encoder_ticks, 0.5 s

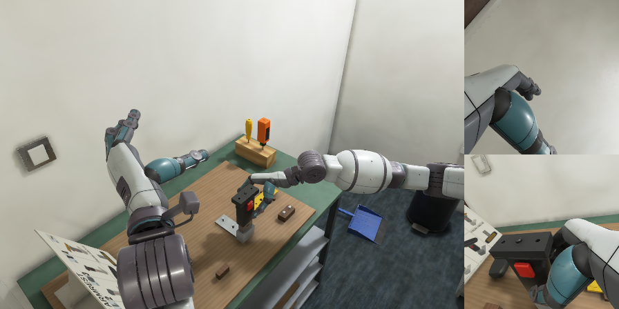R joints 28 52 -16 114 53 -42 61, 688 -258 152, 21 71 -67, 96 -27 2, 41, tips 21 27 153, 29 89 155, 5 89 154. L joints 63 28 -11 119 64 -51 68, 701 66 635, 14 -98 -11, -93 -9 -35, 119, tips 21 13 152, 30 -130 154, 6 -130 154. Torso joints 508. Camera 367 444 968, 37 -70 -61, -89 -45 -3
2369,2643,1862,3342,2656,1566,2742,41,21,27,153,29,89,155,5,89,154,2767,2361,1925,3399,2776,1462,2817,119,21,13,152,30,-130,154,6,-130,154,508

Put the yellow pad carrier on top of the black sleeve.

2398,2735,1854,3326,2663,1486,2695,65,21,14,153,29,102,155,5,103,155,2767,2362,1925,3396,2778,1463,2815,119,21,13,152,30,-130,154,6,-130,154,508
